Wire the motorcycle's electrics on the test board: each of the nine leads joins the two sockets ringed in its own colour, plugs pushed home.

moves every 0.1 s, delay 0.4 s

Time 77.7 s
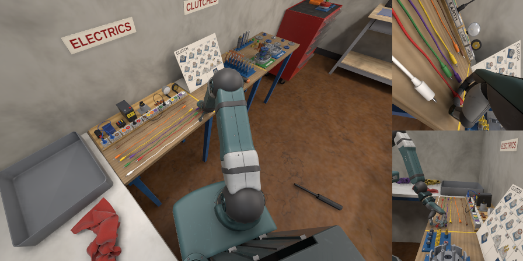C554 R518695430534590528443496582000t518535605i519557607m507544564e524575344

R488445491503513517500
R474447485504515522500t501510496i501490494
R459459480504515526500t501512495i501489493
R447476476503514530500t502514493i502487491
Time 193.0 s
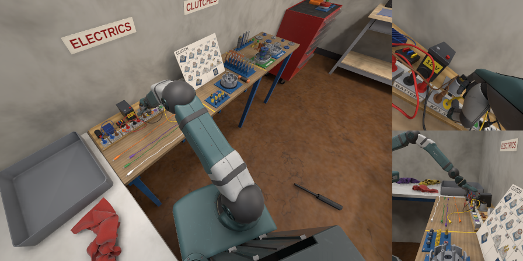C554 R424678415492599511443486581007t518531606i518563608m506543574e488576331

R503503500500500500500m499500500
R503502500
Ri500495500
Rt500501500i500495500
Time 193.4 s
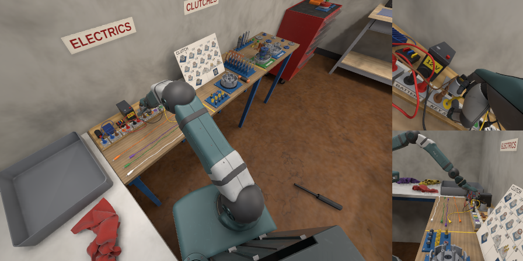C554 R424679415492599511443486581008t518531606i518563608m507544575e488576331

R500501501t500497500i499500500
Rt501509495i502489494m500500499
Rt503521487i505480486m500500497
Rt504528480i506474479
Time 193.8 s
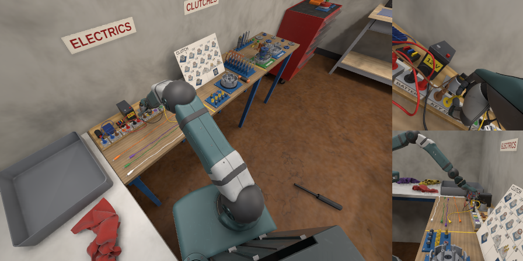C554 R426679415492599511443487581001t518535606i519558608m506544574e489576331

Rm500500497
Rt504528479i507474478m500500497
Rt504529478m500500497
Ri507473477m500500497
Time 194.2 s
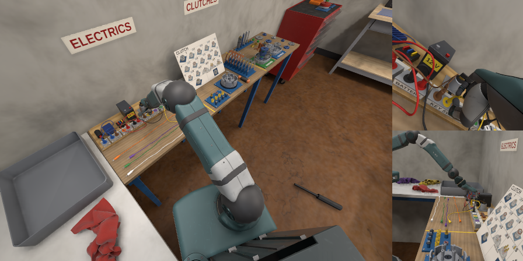C554 R426679415492599511443487581000t518535606i518557608m506543572e489576331

hold
Ri507472476m500500497
R499502500
R497502500t504529477m500500497
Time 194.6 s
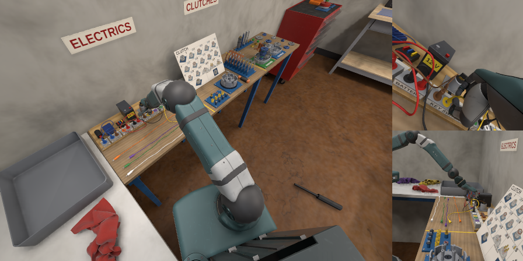C554 R425679415492599511443487581000t518535607i518557609m506544569e489576331

R496503500
R498505500
R500508499i507472475m500501499
R501511499
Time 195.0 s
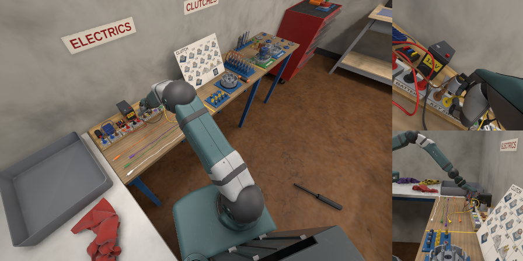C554 R425679415492599511443487581000t518536607i518557609m506544566e489576331

R501514499
R499516498t504525481
R497512497t504523483i505477482
R497509496
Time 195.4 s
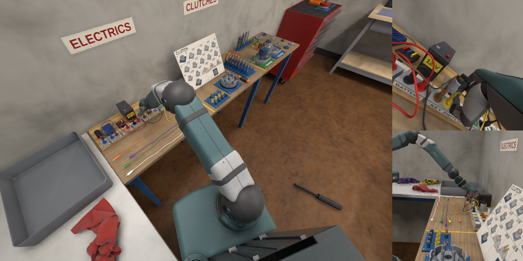C554 R424679415492599511443486581000t518538606i518557609m506544564e488576332

R496507497i506477481
R495506497t505524482i506476480
R495505497t505524481
R495502497i506476479
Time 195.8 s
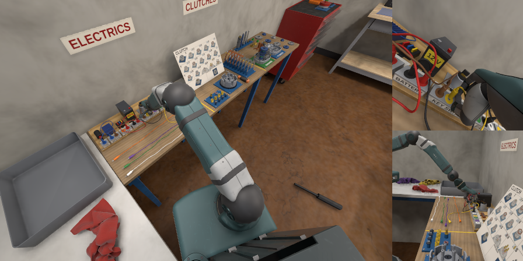C554 R425683415492599511444486581000t518542603i520551606m506545563e487578332

R495500497t505525480
R495499497i506476478
hold
R495501497
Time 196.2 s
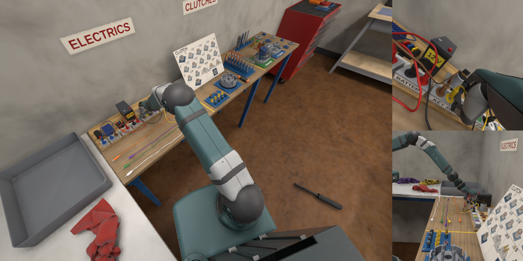C554 R425683415491599511444486581000t517543605i519551607m506545563e487579332

hold
R495501497
R496501498
Rt505523481i506477479
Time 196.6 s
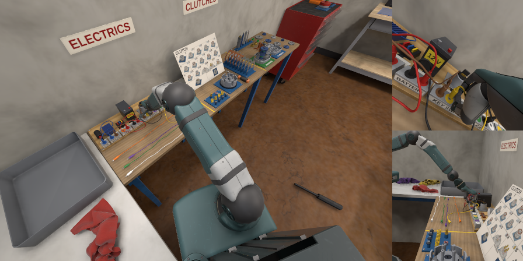C554 R425683414492599511444487582000t517543605i519551607m506545563e487578332

Rt503513492i503487489m500499503
Rt501496499i500505498m500499507
R496501497t500486502i498514500
R496499497t500486502m500500506
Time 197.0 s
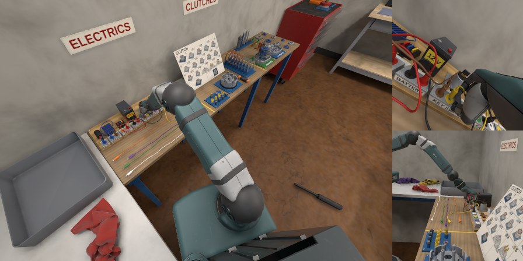C554 R425683415492599511444487582000t517543605i519551607m506545563e487578332

R495496499i498513502m500500504
R496495500i499509501m500500505
R501493502i499503501m500501505
R502493502i500499500m500500505
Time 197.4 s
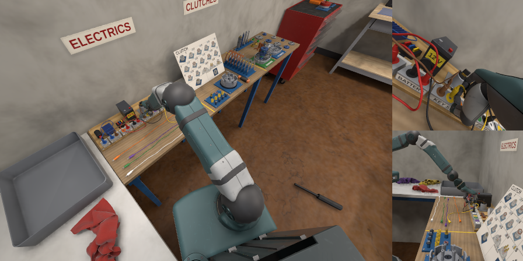C554 R426683414492599511444487582000t518536605i519556606m506544569e487578332

R500495502
R499497502
R499498501
hold
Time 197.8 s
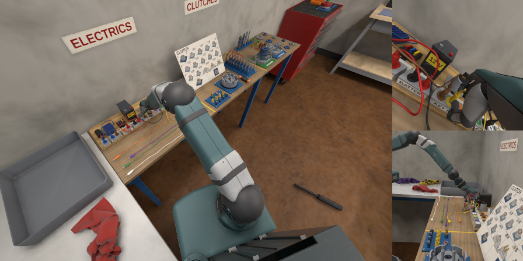C554 R425681414492599511443487581012t517529607i517568608m506544575e488577331

hold
R499500499m500499499
hold
Rm500499498
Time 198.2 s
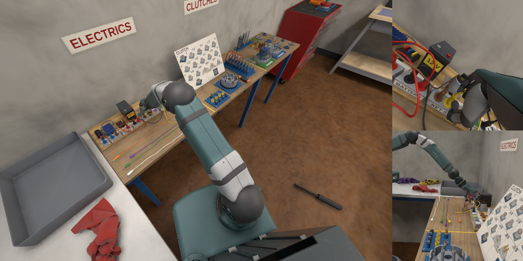C554 R425680415492599511443486581011t517528607i517566608m506544578e488576331

hold
hold
R499500499t500505500i500495500m500501498
R498500498501499500500
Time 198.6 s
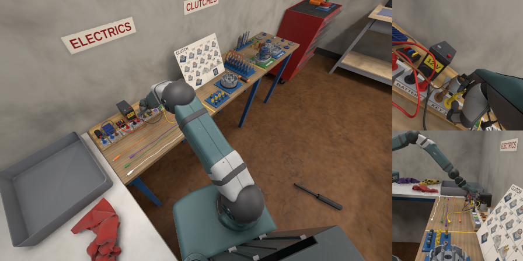C554 R424680415492599511443486581011t517528607i517566608m506543576e488576331

Ri500495500
R499500499500500500500i500495500
R500500500t500497500i500495500
Ri501495500
Ri501495500
Ri501495500
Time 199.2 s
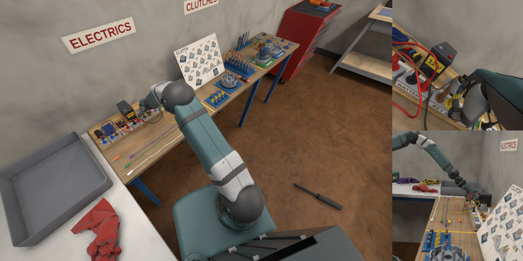C554 R424680414492599512442486580005t517532607i518561608m506544574e488576331

Ri500495499
Rt501508497i501493496m500500499
Rt502517492i503487490m500500497
Rt503524487i505481485m500500497
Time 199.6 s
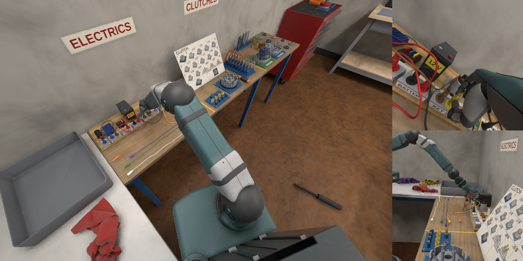C554 R424680414492599511442486581005t517530607i519556608m506544574e488576331

Rt503524485i505479483m500500497
Rt503524484i505478482m500500497
Rt504526481i506476479m500500497
R500500502t504529478i507473475m500500497
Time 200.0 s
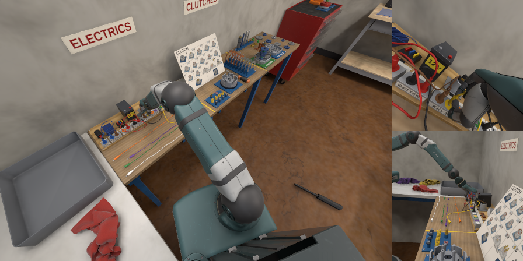C554 R424680414492599511442486581002t517532607i519553608m506544573e488576331

R501500503m500500497
R502502503t504529477i507472474m500500497
R502505502m500500497
R503508502
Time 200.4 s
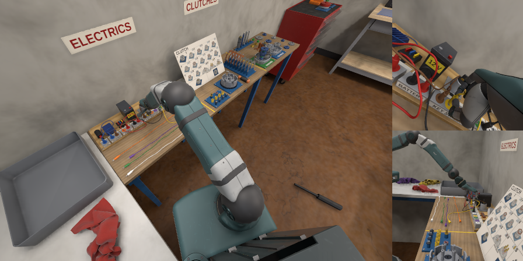C554 R424679414492599511442486581001t517534607i519554609m507544570e488576331

R503511501t504529477m500500497
R503514501500500500500
R502516501
R501516501t505528479m500500497
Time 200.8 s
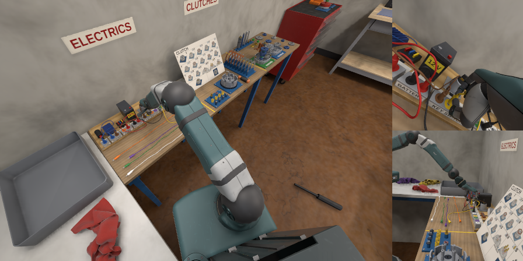C554 R424679415492599511442486581000t517534607i519555610m507545567e488577332

R500515500
Rt506520486i507474476
R499505495i506474478
R499502495
